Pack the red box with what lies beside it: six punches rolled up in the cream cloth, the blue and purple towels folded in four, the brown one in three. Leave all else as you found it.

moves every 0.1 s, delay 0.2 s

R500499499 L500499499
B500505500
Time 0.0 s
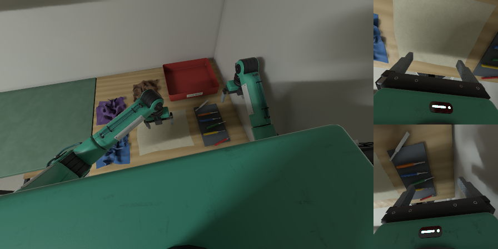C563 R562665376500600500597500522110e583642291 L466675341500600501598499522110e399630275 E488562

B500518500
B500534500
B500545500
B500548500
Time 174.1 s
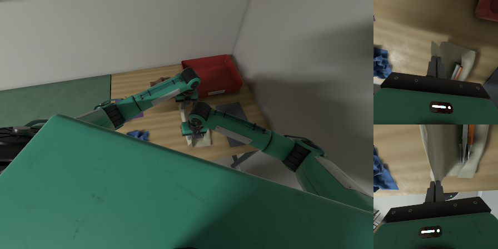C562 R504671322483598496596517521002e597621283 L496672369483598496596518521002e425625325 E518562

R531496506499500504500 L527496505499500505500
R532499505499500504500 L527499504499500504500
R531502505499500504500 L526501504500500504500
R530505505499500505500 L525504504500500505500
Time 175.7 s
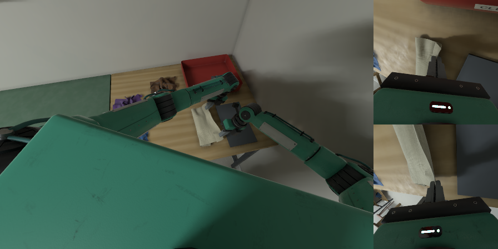C562 R545683330460591492589540520002e623617263 L530684376460591492589541520002e476614329 E518562

R499501499
hold
hold
hold
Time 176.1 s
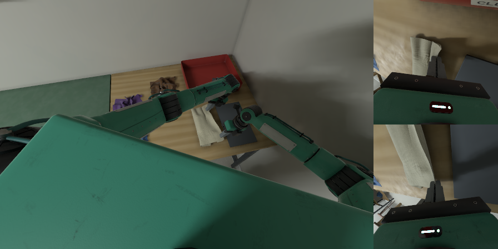C562 R546686331459591492589542520002e623618262 L531687376459591491589542519002e480613328 E518562

hold
L498499499
R498499500
hold
L498498499
hold
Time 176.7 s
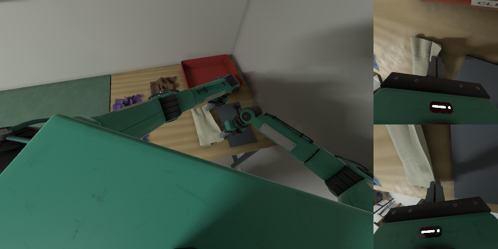C562 R546687331459591492589542520002e623618262 L531687376459591491589542519002e480613328 E518562

hold
hold
R500501499500500498500 L500501499500500499500
R501502500501500495500 L502502499501500498500
R501503500501500493500 L504503500501500496500
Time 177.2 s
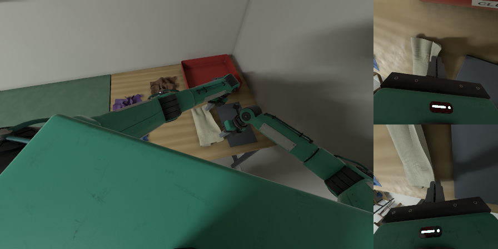C562 R546686331459591492589542520002e623618262 L531687376459591491589542519002e479613328 E518562

R502504500501500491500 L505504500501500495500
R503505500502500490500 L506504501501500495500
R503504501502500491500 L506504500501500495500
R502503500502500492500 L505503500501500496500
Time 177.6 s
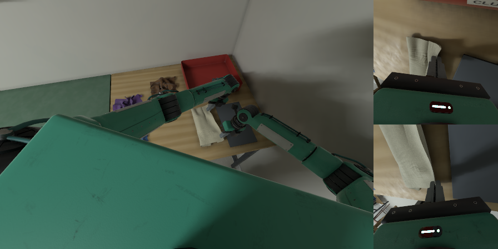C562 R547688331467594492592533520002e622618264 L533689376464593492591537520002e479614328 E518562

R502502500502500493500 L503503500501500497500
R500501500
hold
hold
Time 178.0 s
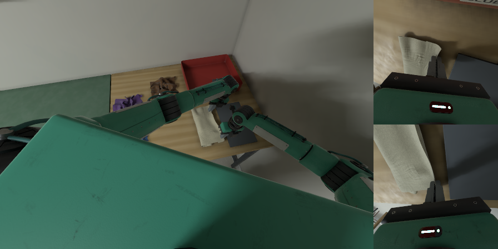C562 R548690331479598496595522521002e621618266 L536691377469595493593532520002e479614327 E518562

hold
R500499499500500500514 L499499499500500499514
hold
hold
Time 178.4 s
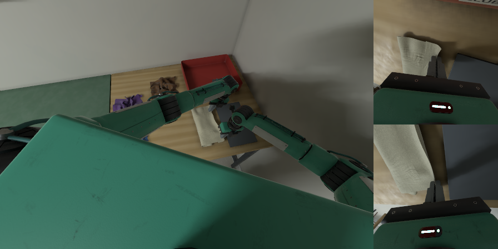C562 R548690331480598496596521521002e621618266 L536691377470595493593531520004e479614327 E518562

hold
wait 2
R499498499 L500495499
R500495499500500499500 L501488499501500499500e498496506
R502491500 L500481500
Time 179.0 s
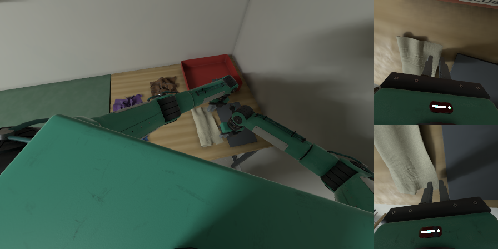C562 R548690331480598496596521521016e621618266 L536691377470595493593531520016e479615327 E518562

R502488500500500498500 L497477499500500498500
R501487501 L493476497500500497500
R499485501501500498500 L487475495501500497500
R496484502501500497500 L480476494501500497504
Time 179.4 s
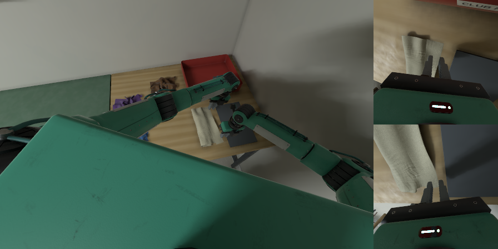C562 R549687331481598496596519521016e622616267 L536684377472596494594529520016e474614329 E518562

R493484503 L475478493500500497500
R491486504500500498500 L471480492500500496505
R489487506501500497500 L467482491500500496500
R486489507501500497505 L464485489501500497505
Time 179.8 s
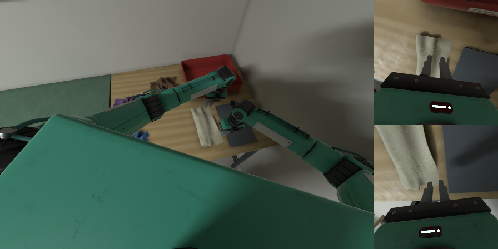C562 R548681333484599497596516521016e622615269 L529674375476597495595524521020e460619331 E518562

R483491507500500497500 L463488489501500497500
R483494507500500497513 L461490488500500496506e455505495
R483496509501500497500 L460492489500500496500e451497499
R483497509501500497511 L461493488501500496506e451493500
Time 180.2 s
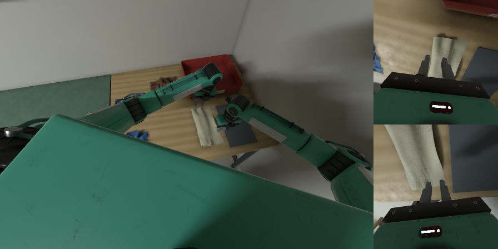C562 R543677336488599497597512521021e618614274 L515668370482598497596518521030e442623329 E518562

R482498509501500497500 L461494488501500496500e453495495
R483499508501500498509 L461496488500500496505e457498489
R483500508501500498500 L462497489500500496500e459498486
R485501508501500497508 L464498488500500497503e461496485
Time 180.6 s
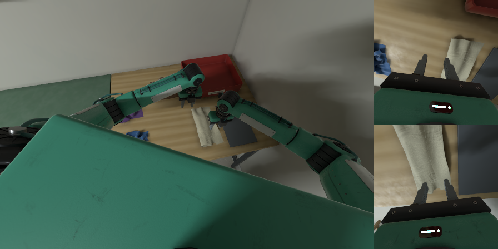C562 R536676340492600498597508521041e611614281 L498665366488599498597512521042e420622327 E518562

R485501508 L465498489501500497500e462495485
R486501507500500498507 L467499490501500497500e464494485
R487502506500500498500 L469499491500500497500e467493485
R488501506501500498506 L472499491500500497500e471491486
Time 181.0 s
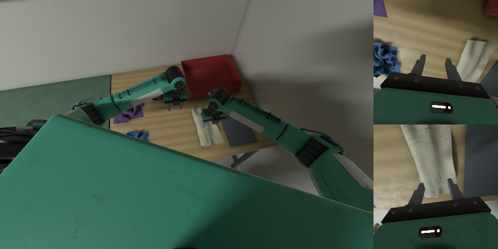C562 R529676344496600499598504521058e604615286 L482664361494600499598506521050e403620321 E518562

R490501506501500498500 L475500491
R492501505501500498504 L479500492501499498500
R493501504 L482499494501500498500
R495501502 L487500495
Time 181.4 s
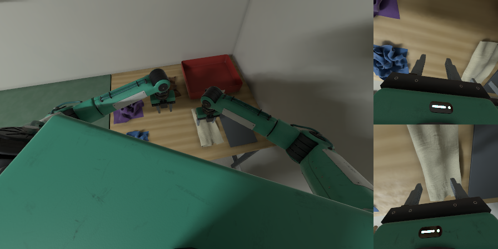C562 R524677347499600500598501521071e598615290 L470665358498600499598502521050e389617314 E518562

hold
L500499499
hold
hold
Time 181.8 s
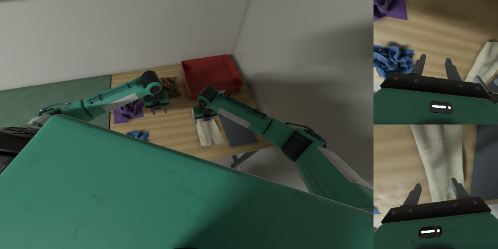C562 R521678348500600500598500521075e595615291 L465665356500600500598500521050e383614311 E518562

hold
hold
R501499498 L501499499
R502499498
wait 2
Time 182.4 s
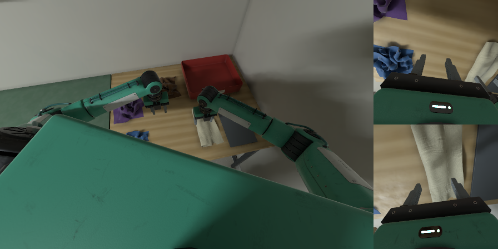C562 R521678348500600500598500521075e595615291 L465665356500600500598500521050e383614311 E518562

hold
R504500501500500500489
R509500503500500500471
R513502504e506496501
R514504505500500500477
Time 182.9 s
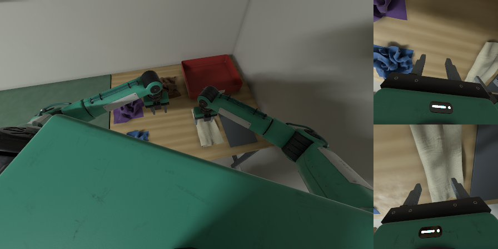C562 R522678348500600500598500522075e595615291 L465665356500600500598500521050e383615311 E518562

R515507505
R515510505500501500482
R514513504
R511514503
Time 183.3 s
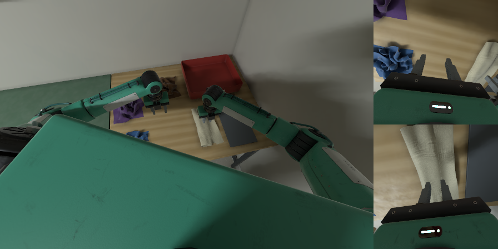C562 R528680351500600500598500521024e598613290 L465665356500600500598500521050e383614311 E518562

R509515502
R506515501
R504513500
R502510500
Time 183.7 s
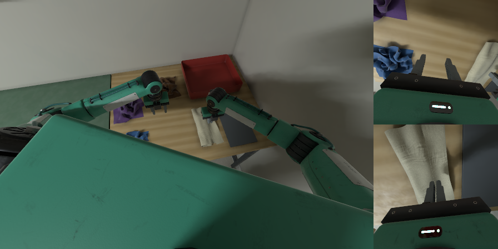C562 R533687353500600500598500521004e598615289 L465665356500600500598500521050e383614311 E518562

R501508499
R501507499
R501506499
R501504499
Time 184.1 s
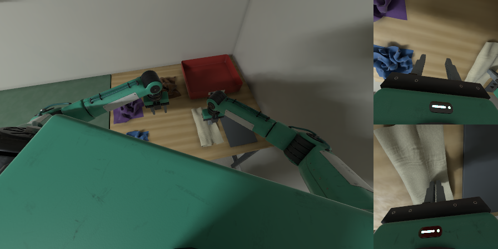C562 R533692353500600500598500521004e597616288 L465665356500600500598500521050e383614311 E518562

hold
R501500499501500500497
hold
R501499499500500500507
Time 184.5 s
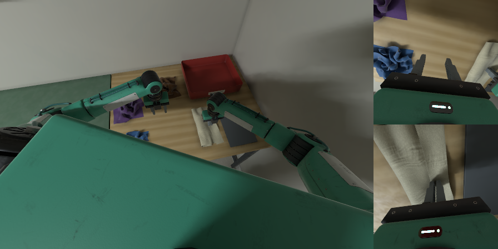C562 R534694353500600500598500521004e597617288 L465665356500600500598500521050e383614311 E518562

hold
hold
hold
hold
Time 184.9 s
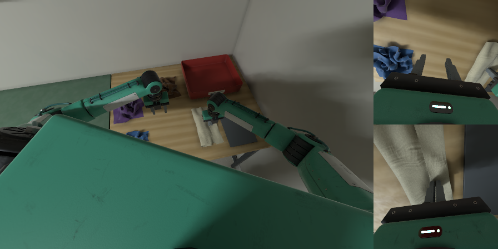C562 R534694353500600500598500521004e597617288 L465665356500600500598500521050e383614311 E518562

R503499500
R506499500
R509499501
R511499501
R512499501
R512499501
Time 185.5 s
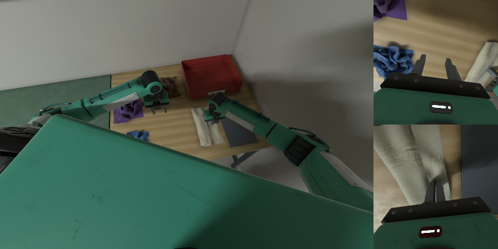C562 R536694354500600500598500521004e598617287 L465665356500600500598500521050e383614311 E518562

R512499501
R512499501
R511499501e505495502
R510499501
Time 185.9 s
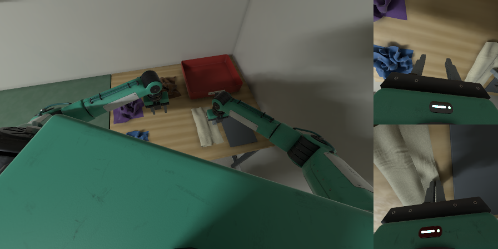C562 R541694354500600500598500521004e600616286 L465665356500600500598500521050e383614311 E518562

R508499501
R505500500
hold
hold
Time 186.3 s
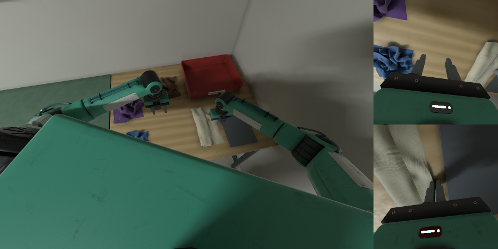C562 R545694355500600500598500521004e603615286 L465665356500600500598500521050e383614311 E518562

hold
R499494498
R499489498
R497485499
R493484498500499500509
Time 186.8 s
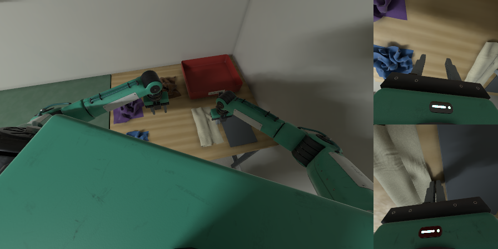C562 R545694355500600500598500521004e603615286 L465665356500600500598500521050e383614311 E518562

R489484497
R485484497500500500522
R482486497
R479489496500500500517
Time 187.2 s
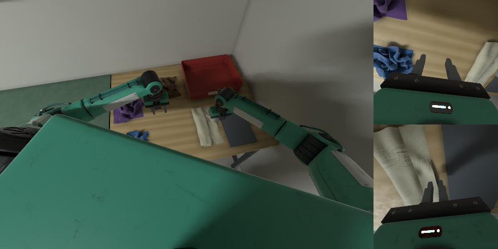C562 R542687355500600500598500522013e603613287 L465665356500600500598500521050e383614311 E518562

R478492495
R477494496500500500515
R478497496
R479500496500500501504
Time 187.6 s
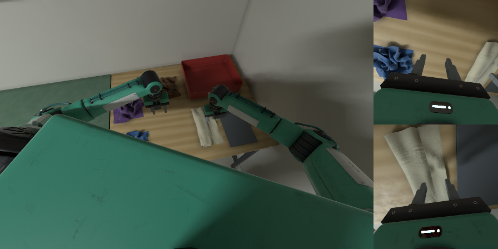C562 R533682354500600500598500521046e599613290 L465665356500600500598500521050e383614311 E518562

R481504496
R484506496
R489507497
R493508498
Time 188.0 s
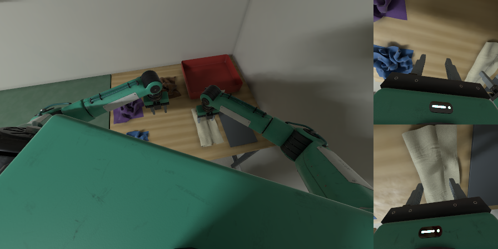C562 R524683353500600500598500521066e593615291 L465665356500600500598500521050e383614311 E518562

R497508498e495500502
R500508498
R501508499
R501511498
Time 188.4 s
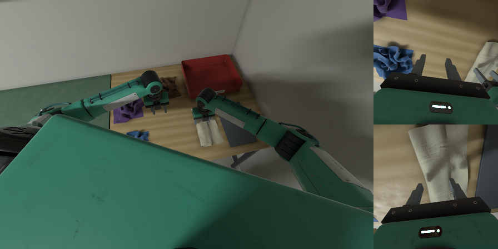C562 R520686352500600500598500521066e590616292 L465665356500600500598500521050e384615311 E518562

R501511499
R500511499
R500509499
R500507499
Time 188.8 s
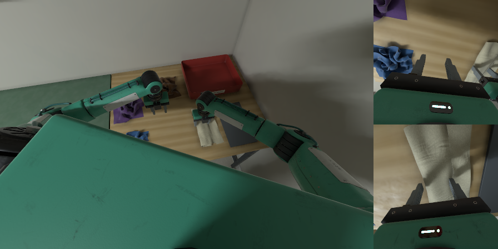C562 R521691352500600500598500521066e589617291 L465665356500600500598500521050e383615311 E518562

R500504499
hold
hold
hold
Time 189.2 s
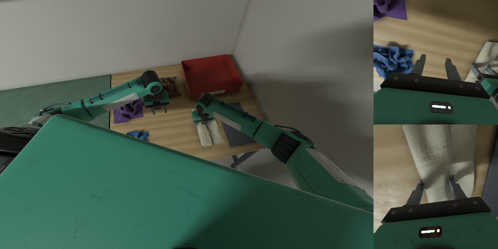C562 R520694352500600500598500521066e588618291 L465665356500600500598500521050e383615311 E518562

hold
R501499499500500500494
R500499499
hold
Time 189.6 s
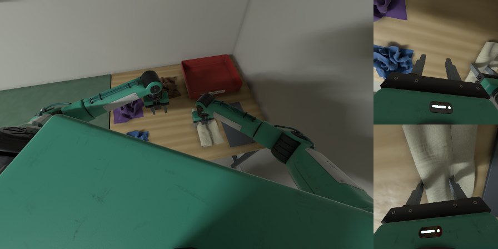C562 R520694352500600500598500521066e588618291 L465665356500600500598500521050e383615311 E518562

hold
R500499499500500500494
R499499498
R499499498500500500494
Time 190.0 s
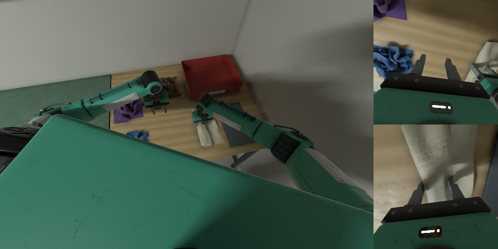C562 R520694352500600500598500521060e588618291 L465665356500600500598500521050e384615311 E518562

R498499498
R498499499501500500494
hold
hold
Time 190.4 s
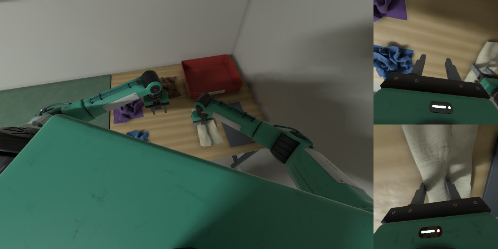C562 R520694352500600500598500521049e587618291 L465665356500600500598500521050e383614311 E518562

hold
R500499499500500500494
hold
hold
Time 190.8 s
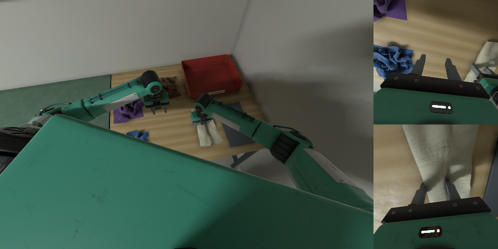C562 R519694352500600500598500521048e587618291 L465665356500600500598500521050e383615311 E518562

hold
hold
hold
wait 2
R500498498 L495499497
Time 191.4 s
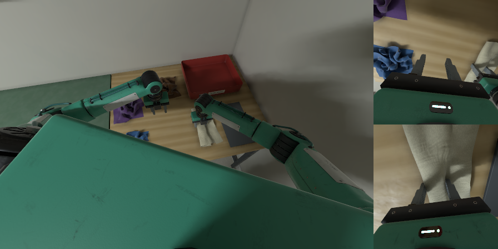C562 R519695352501600500598499521048e587618291 L465665356500600500598500521050e383615311 E518562

R500496498 L488499496
R499494499 L481499495
R499493499 L477499493
R499492499 L474498492
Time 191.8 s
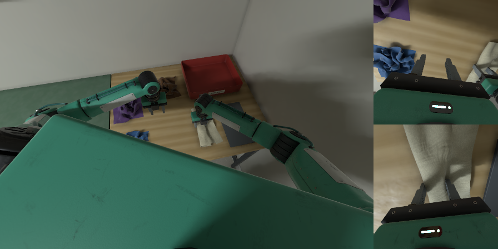C562 R519694351500600500598500521048e587618291 L461665355500600500598500521050e381613309 E518562

R500491499 L473498493
R500491499 L472499493
R500492498 L472499493
R500491498 L474499493
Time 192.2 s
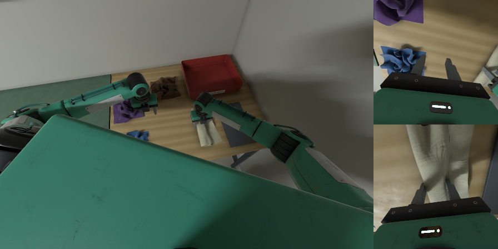C562 R519692351500600500598500521048e587618291 L450665353500600500598500521050e372607304 E518562

R500490499 L476498494
R500492499 L480498494
R500494499 L484499495
L491499497
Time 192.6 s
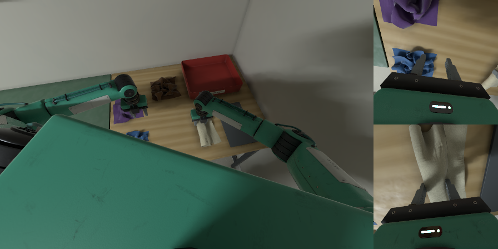C562 R519689351500600500598500521048e588617291 L439665351500600500598500521050e363598299 E518562

hold
hold
hold
hold
R499493498
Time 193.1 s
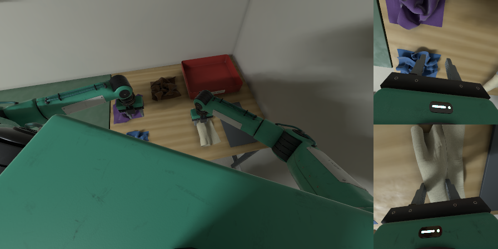C562 R518688351500600500598500521048e588617292 L436665350500600500598500521050e360594297 E518562

R497488498
R496483498
R495482497500500500494
R494485497
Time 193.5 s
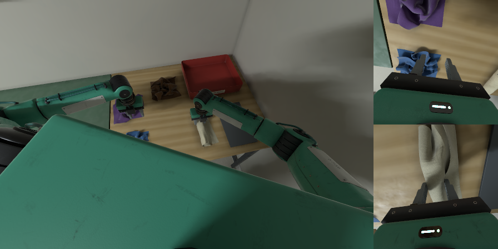C562 R518686351500600500598500521042e589617292 L436665350500600500598500521050e360594298 E518562

R496491498500500500494
hold
R501499499500500500494
hold
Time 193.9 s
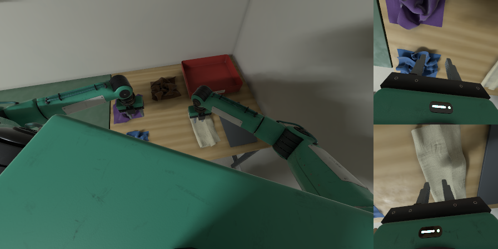C562 R515680351500600500598500521031e588615293 L436665350500600500598500521050e360594298 E518562

R501499499500500500494
hold
R500499499500500500494
hold
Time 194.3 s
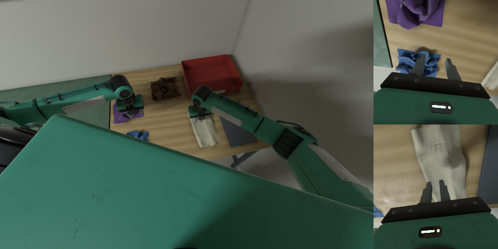C562 R516680351500600500598500521019e588615293 L436665350500600500598500521050e360594298 E518562

R501499498500500500496
R501499498
R501499499501500500497
hold
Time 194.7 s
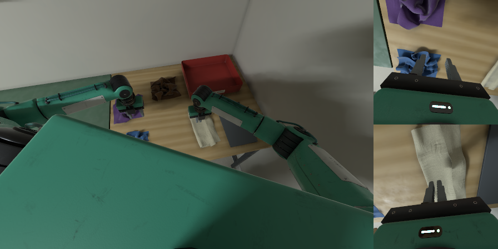C562 R516680351500600500598500521008e588615293 L436665350500600500598500521050e360594298 E518562

R501500499500500500540
R502502499500499500540
R504504500500498500540
R505507500500497500540
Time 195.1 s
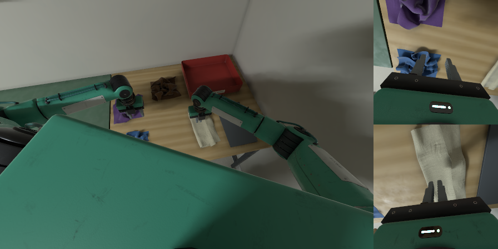C562 R516681351500600500598500522020e588615293 L436665350500600500598500521050e360594298 E518562

R505509500500496500540
R504512500500495500533
R503513500500496501500
R502513499
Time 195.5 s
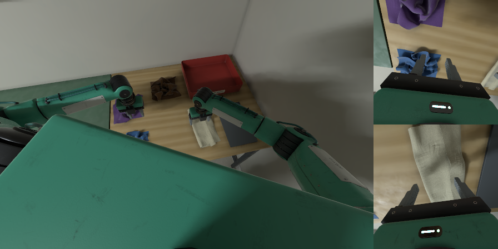C562 R517684351500600500596500527100e589616293 L436665350500600500598500521050e360594298 E518562

R502513499500499500500
R501513499
R501511499
R501509499
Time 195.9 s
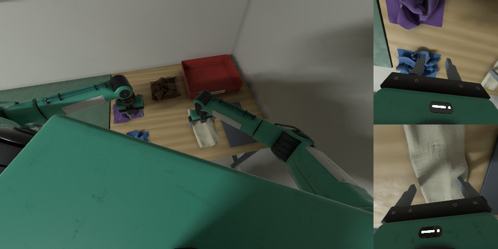C562 R518690352500600500596500530104e588617292 L436665350500600500598500521050e360594298 E518562

R501509499
R501509498499500501492
R501508498499500502500
hold
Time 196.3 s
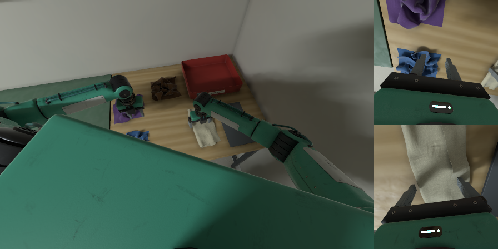C562 R518692353502600501596498529104e586618293 L436665350500600500598500521050e360594299 E518562

R500508498
R500508498499500503493
R500508498499500504492
R500508497499500504493
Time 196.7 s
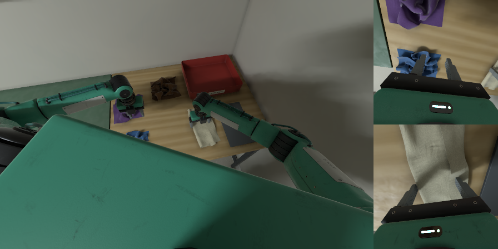C562 R519692353503600501596497529089e586618293 L436665350500600500598500521050e360595298 E518562

hold
R501508497498500503497
hold
R500508497499500504493
